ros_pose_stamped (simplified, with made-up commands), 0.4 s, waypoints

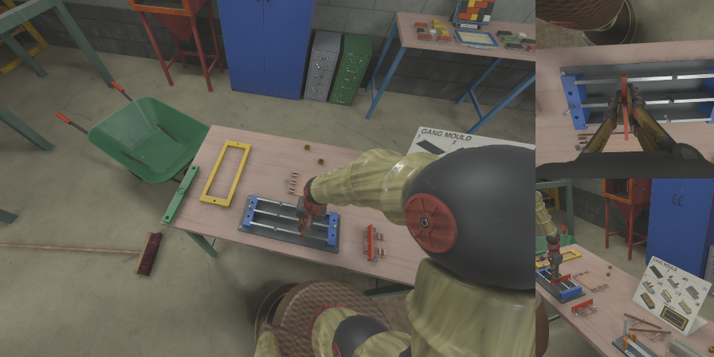R 353 162 82, -1 1 -100, -6 100 1, 7. Base. Camera 41 214 872, 51 16 -85, 30 -95 0
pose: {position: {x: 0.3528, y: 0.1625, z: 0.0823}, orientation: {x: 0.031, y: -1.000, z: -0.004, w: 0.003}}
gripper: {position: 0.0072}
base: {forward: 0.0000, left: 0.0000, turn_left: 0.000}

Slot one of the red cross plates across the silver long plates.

pose: {position: {x: 0.3535, y: 0.1621, z: 0.0733}, orientation: {x: 0.031, y: -1.000, z: -0.004, w: 0.002}}
gripper: {position: 0.0002}
base: {forward: -0.0001, left: 0.0001, turn_left: 0.000}
